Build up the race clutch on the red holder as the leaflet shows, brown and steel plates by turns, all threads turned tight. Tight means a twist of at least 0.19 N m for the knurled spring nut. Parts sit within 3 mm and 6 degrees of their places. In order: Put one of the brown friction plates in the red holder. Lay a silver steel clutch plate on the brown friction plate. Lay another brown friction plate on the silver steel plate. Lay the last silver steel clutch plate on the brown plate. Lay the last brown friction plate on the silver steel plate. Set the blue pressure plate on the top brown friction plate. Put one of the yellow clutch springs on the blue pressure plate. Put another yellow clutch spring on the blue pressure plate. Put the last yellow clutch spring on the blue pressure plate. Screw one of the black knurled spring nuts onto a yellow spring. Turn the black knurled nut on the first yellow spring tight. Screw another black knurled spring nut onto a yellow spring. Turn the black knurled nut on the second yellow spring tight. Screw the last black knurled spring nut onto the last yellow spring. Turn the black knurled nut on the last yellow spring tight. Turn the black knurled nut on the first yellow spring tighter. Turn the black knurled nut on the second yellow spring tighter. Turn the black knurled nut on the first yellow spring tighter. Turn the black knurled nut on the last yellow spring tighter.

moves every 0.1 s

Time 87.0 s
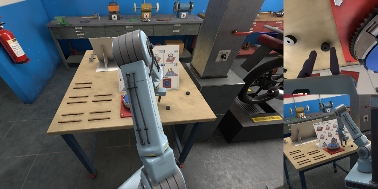C541 R509646399500600500400500498038e488538343 E460542

R500517501
R500512500
hold
hold
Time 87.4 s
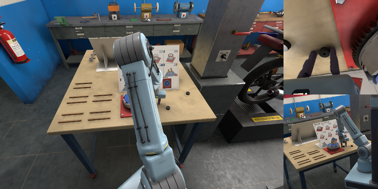C541 R509650399500600500400500498038e488541346 E460542

R500500500
R500500500500500500477
hold
hold
R500500500
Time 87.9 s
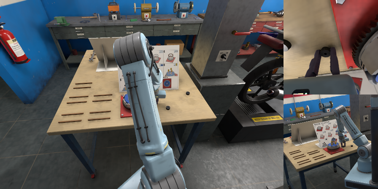C541 R509650399500600500400500498025e488541346 E460542

hold
hold
hold
hold
R499488501500497500500
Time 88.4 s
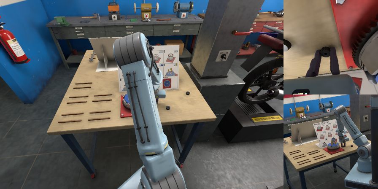C541 R509649399500600500400500498024e488541346 E460542

R498476504500493500500
R496467512500479500500
R493467520500465500500
R491473524500454500500
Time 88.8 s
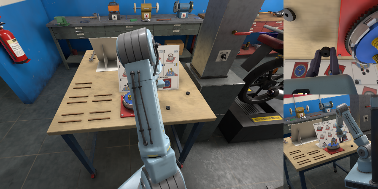C541 R506636406500600500409500460024e491536342 E460542

R489482525500449500500e511501506
R488487523500448500500
R487489518500447500500
R487489511501448500500
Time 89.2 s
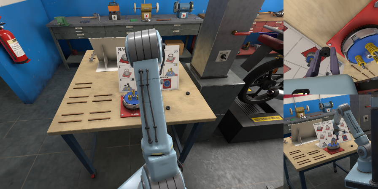C541 R501630414500600500465500406024e496537345 E460542

R485489507501447500500
R485488501500447500500
R484488497500447500500
R484489493500448500500
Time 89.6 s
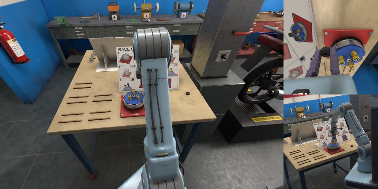C541 R494625414500600500543500410024e501535343 E460542

R483488489500447500500
R482489485500448500500e504491487
R482489482500450500500
R484491483500457500500
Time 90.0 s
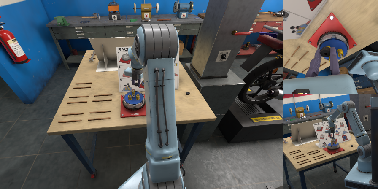C541 R486620407500600501594500466024e504531338 E460542

R489493485499466500500e512495491
R492495489499476500500e519498497
R495496494500485500500e521500501
R497499498500493500500e513500502
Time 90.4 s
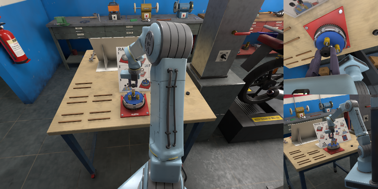C541 R483618403500600500600500498024e511530335 E460542

R499500499
hold
hold
hold
R499507499e504503503
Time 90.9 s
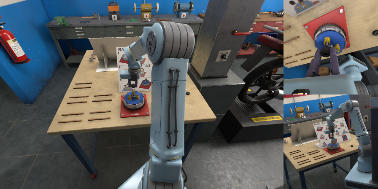C541 R483619403500600500600500498024e512530336 E460542

R499513499e507505507
R500514499e506504507
R499511499
R499508500
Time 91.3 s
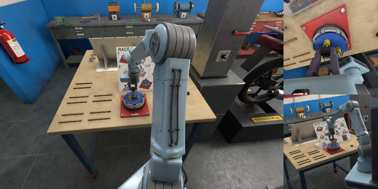C541 R483624402500600500600500498024e514532339 E460542

R500506500
R500506499
R500505500
hold
